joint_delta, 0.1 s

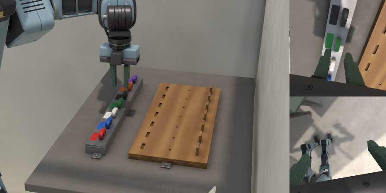R joints 28 127 27 123 -45 89 -138, 331 -320 332, 0 0 -100, 0 -100 0, 110. L joints -29 82 60 134 -91 95 -19, 320 423 110, 0 0 -100, 84 55 0, 26. Torso joints 399. Base. Camera 1327 -462 720, -64 63 -44, 70 72 1

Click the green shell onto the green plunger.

L548513541491563564508500
